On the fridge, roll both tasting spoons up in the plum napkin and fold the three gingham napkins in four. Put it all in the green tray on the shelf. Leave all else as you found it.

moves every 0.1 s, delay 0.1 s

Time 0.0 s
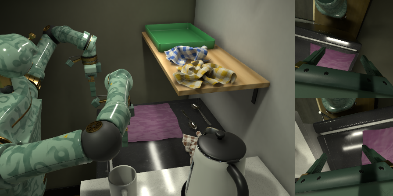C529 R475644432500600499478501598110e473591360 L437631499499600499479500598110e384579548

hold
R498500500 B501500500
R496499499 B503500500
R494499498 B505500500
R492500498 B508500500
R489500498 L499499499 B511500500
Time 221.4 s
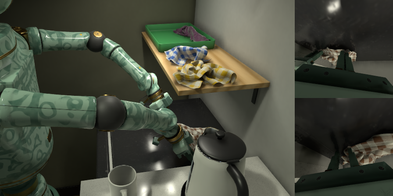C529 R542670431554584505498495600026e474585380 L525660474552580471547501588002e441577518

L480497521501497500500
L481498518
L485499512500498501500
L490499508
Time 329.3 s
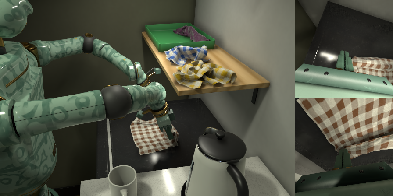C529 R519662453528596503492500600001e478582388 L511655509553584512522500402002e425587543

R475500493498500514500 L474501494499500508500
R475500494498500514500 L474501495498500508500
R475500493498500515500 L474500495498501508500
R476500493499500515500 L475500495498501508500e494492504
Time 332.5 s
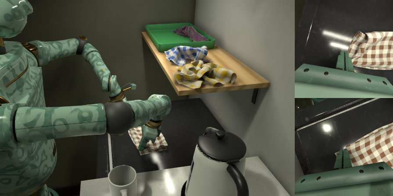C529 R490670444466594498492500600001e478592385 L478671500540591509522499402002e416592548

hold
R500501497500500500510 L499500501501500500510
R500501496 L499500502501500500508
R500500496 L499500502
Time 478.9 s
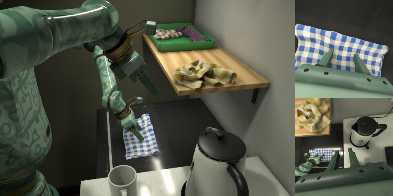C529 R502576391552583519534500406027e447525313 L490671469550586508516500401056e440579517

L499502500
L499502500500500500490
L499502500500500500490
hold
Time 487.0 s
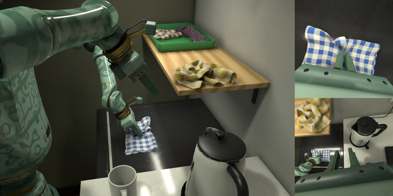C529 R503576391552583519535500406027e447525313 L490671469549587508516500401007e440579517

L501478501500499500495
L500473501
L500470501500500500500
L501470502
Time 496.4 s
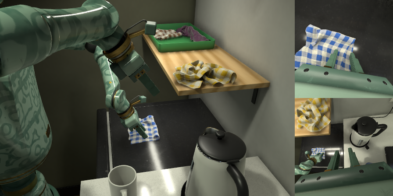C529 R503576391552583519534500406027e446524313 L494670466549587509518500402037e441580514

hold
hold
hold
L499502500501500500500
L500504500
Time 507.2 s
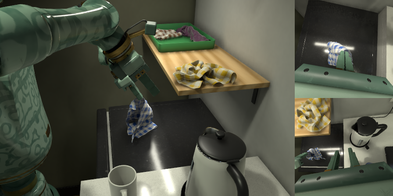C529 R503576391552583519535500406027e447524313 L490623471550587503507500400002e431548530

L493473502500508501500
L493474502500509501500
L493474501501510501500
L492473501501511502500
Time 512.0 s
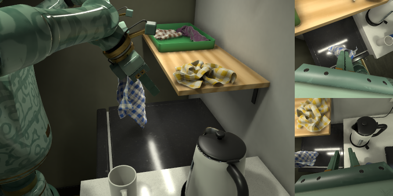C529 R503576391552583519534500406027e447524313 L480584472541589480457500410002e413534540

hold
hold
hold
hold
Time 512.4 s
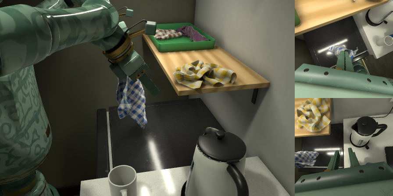C529 R503576391552583519534500406027e447524313 L480584472541589480457500410002e413534540

hold
hold
hold
hold
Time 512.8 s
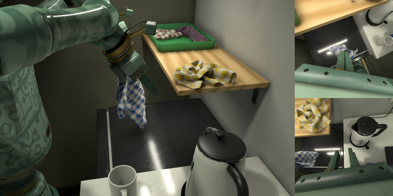C529 R503576391552583519534500406027e447524313 L480584472541589480457500410002e413534540

hold
hold
hold
hold
hold
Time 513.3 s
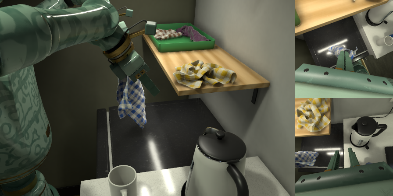C529 R503576391552583519534500406027e447524313 L480584472541589480457500410002e413534540

hold
R500500500500499500500
R499504503500496500500
R497508507500491499504
R495512511500486498500
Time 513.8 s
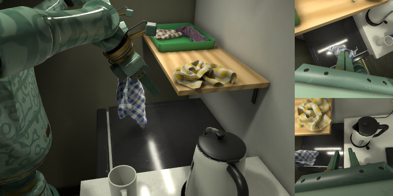C529 R502577392551583522540500408031e447525312 L480584473541589480457500410002e413534540

R494515513500483498500
R494516514501482499500
R493516515501481499505
R493516515501481498500
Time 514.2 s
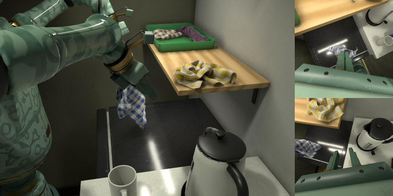C529 R500584398545582535562499422036e449531311 L480584472541589480457500410002e413534540

R493516515502481498503
R494515515503482498500
R494514515503483499500
R495514515503483499500
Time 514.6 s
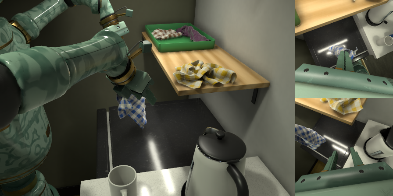C529 R497590404536579549580500441039e452536310 L480584472541589480457500410002e413534540

R495513515503483499504e506508502
R494512514504482498500
R494512514504482498500
R494512514504482499500
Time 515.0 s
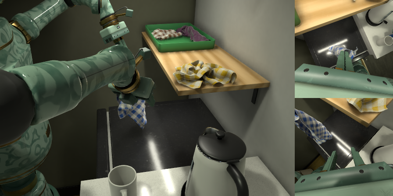C529 R495596411524576560593501463043e455541311 L480584473541589480457500410002e413534540

R494511515505482499505
R494511515506482499500
R494512514506482499500
R493512514506482499500
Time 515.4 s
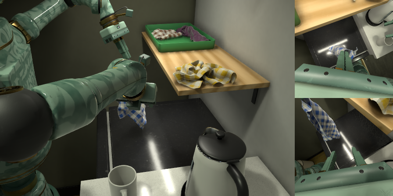C529 R493601417507571570599501488048e459548313 L480584473541589480457500410002e413534540

R493512516506482499504
R492512518506482499500
R492514519507482499500
R492515522507483500500
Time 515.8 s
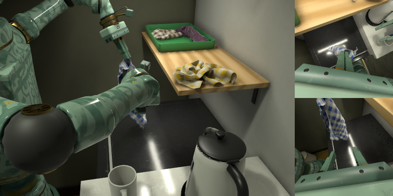C529 R490606424489564576599500514052e464558318 L480584473541589480457500410002e413534540

R491516524506483501504
R491515524505484501500
R492513522504486501500
R495510517503490501500
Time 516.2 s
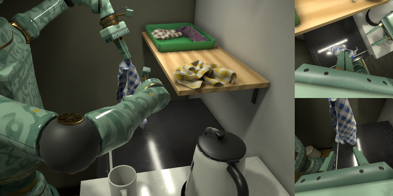C529 R487612434470558576593500537056e470567329 L480584473541589480457500410002e413534540

R496507511503493501500
R497503505
R498501502
R500500500500500500500
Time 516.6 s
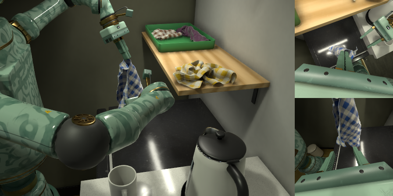C529 R486614437465555575591500542056e471570333 L480584472541589480457500410002e413534540

hold
hold
R497501503
R495504507
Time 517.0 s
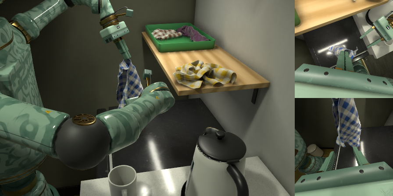C529 R486614438465555575591500542056e471570333 L480584472541589480457500410002e413534540

R493507512
R493508515
R492509516
R492508515
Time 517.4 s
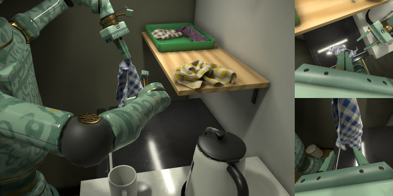C529 R483618444464555575591500543056e473572337 L480584473541589480457500410002e413534540

R491508514e503501511
R493507512
R495505509
R496503506
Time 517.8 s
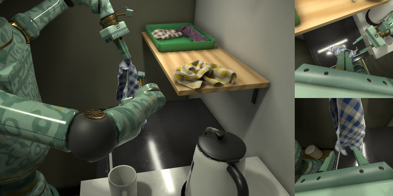C529 R480621449465555575591500542056e474573341 L480584473541589480457500410002e413534540

R497501503
hold
hold
hold
R500499500499500500481
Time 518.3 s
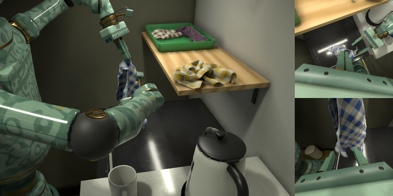C529 R479621450465555575591500542056e474573342 L480584473541589480457500410002e413534540

hold
hold
hold
R500500500501500500481
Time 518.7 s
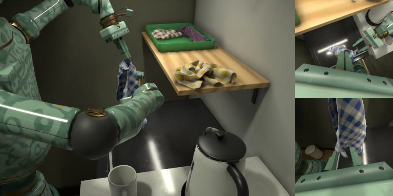C529 R480621450465556575591501542037e474573342 L480584473541589480457500410002e413534540

hold
R499500500500500500500
hold
R499499500500500500491
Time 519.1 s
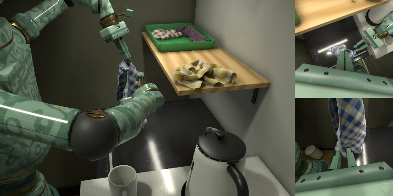C529 R479621450465556575591500543018e474573342 L480584473541589480457500410002e413534540

R500499499500500500491
R500500499500500500495
R500500500500500500495
hold
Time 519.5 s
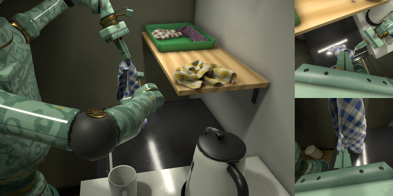C529 R480621450464556575591500543002e474573342 L480584472541589480457500410002e413534540

R499499500
hold
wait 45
R500494498498501499500 L498501502499499501500
R500488496496501498500 L497502505498497502500
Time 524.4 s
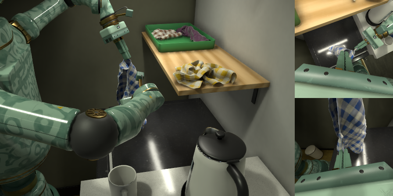C529 R480621449465557575591501542002e474572342 L480584473541589480457499410002e413534540

R500481494494502496500 L495504508497495503500
R499477493492502496500 L494505509497494503500
R500473493491503496500 L494506508496494503500
R500474493490503496500 L495506506495493504500
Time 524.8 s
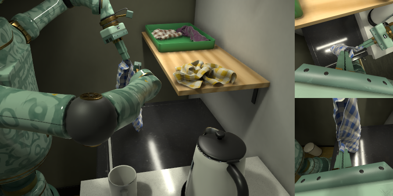C529 R480612447471566569592500539002e474560341 L478586476539590479465493407002e410536543

R500473493490503496500 L495507504495492504500
R500474494489503496500 L496507502495492504500
R499474494489503496500 L496509500495492504500
R499473494488503496500 L496510499495491505500
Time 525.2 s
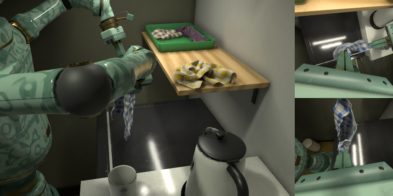C529 R480601444478577559594500535002e473545342 L477590477536591477476485404002e409538544

R499473494488503496500e491462512 L495511498495491505500
R499473495488504496500 L495511498495490505500e499500501
R499473496488504496500 L495510498494490504500e498500501
R499474496487503496500 L496508497493490504500
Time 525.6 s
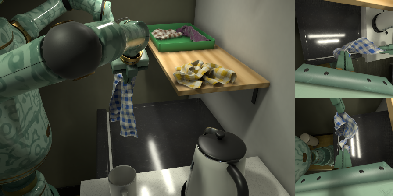C529 R480590441486588546596500529002e468530347 L475594477533591475491476403002e409538544

R499474496487503496500 L497507494492489504500
R499474497488503496500 L497506491492489505500
R500474497488503496500 L498506486492489505500
R500474497488503497500 L499505481491488504500
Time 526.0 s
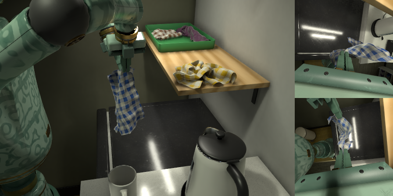C529 R480580440493595529597500525002e463519354 L474597473531590470509465407002e410539544

R499476497489503498500 L501503479491489503500
R499480498491502498500 L501501480491491502500
R499485498493501498500 L501501483493493502500
R500489498495501499500 L500501488495495502511
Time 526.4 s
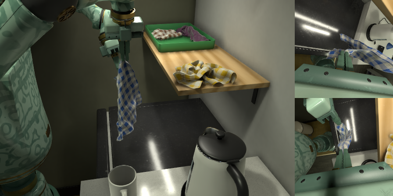C529 R480571439496599516598500522002e458512361 L474599465532587463523455414002e414539542

R500494499497501499500 L500500494498497501500
L499500500499499500513
L499499502
L499499503500499500500
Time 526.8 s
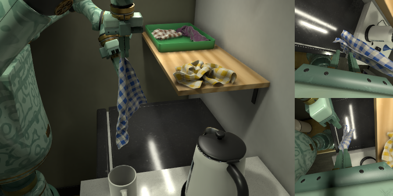C529 R480570439497599514598500521002e457511363 L474599464532587462526454415026e414540542

L498498504500497502500
L496498505499494505503
L494497507498491508500
L493497509497488509500
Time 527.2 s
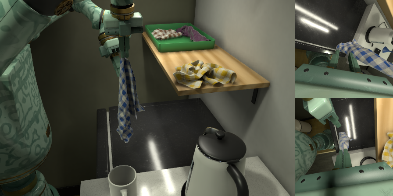C529 R480570439497599514598500521002e457511363 L473598466529588464535455418029e413538542

L493496510496487510500
L494497510496487510505e494493500
L494498508497487510500
L494498507497487510500
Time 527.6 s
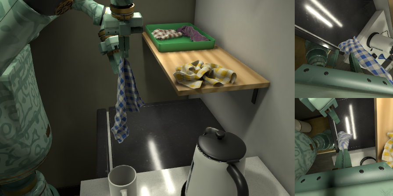C529 R480570439497599514598500521002e457511363 L470597470523590464557457429034e410536543

L494498506496488511500
L494499506496488510504
L494500506496488510500
L494501506496488510500
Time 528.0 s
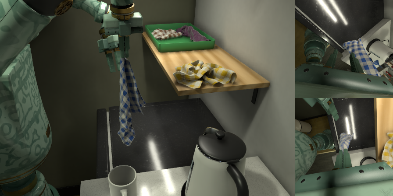C529 R480570439497599514598500521002e457511363 L468597473516591462574464443038e408535543

L495501505495487509500
L496501504495487509504
L496502504495487510500
L496503503495488509500
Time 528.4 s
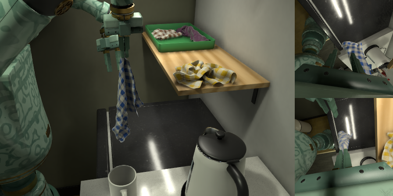C529 R480570439497599514598500521002e457511363 L466597475511590459588472461042e407536545

L496504502496488508500
L497503502496489507500e498498500
L498502502497492506500
L499501501498495504503
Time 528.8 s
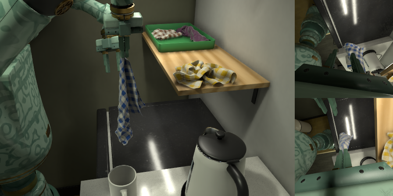C529 R480570439497599514598500521002e457511363 L465599476508589455595480476042e406536545

L499501500
L499500500499499500500
hold
hold
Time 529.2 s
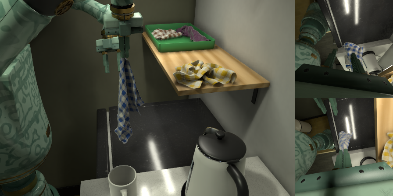C529 R480570439497599514598500521002e457511363 L465599476508588454596481479045e406536545

hold
L500500499
hold
hold
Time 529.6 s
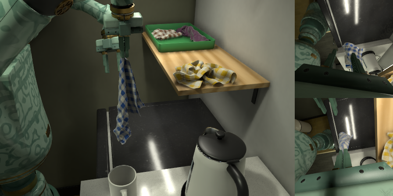C529 R480570439497599514598500521002e457511363 L465599476508589454596481479045e406536545

hold
hold
hold
hold
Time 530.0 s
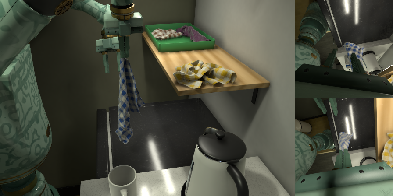C529 R480570439497599514598500521002e457511363 L465599476508589454596481479045e406536545

hold
hold
hold
hold
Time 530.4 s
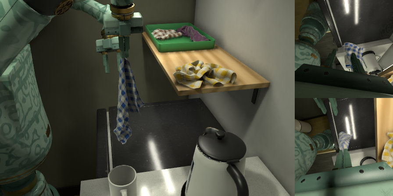C529 R480570439497599514598500521002e457511363 L465599476508589454596481479045e406536545

hold
hold
hold
hold
